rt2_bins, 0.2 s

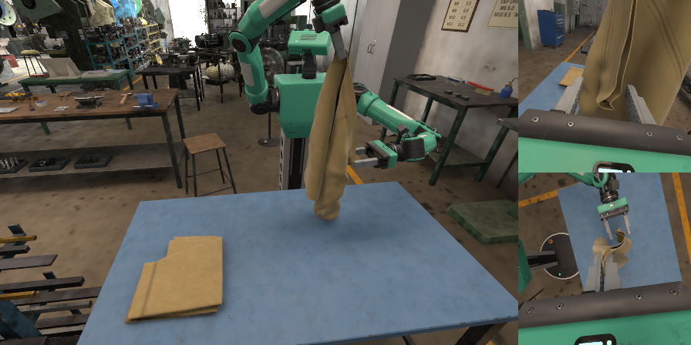R 614 -81 1458, 3 42 -91, 100 -8 0, 4. L 668 -13 1151, 4 -100 -7, -100 -4 0, 61. Base. Camera 1361 -388 1564, -84 8 -54, 11 99 -1

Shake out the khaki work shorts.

0 128 128 128 128 128 128 243 128 126 128 128 128 128 114 128 128 128
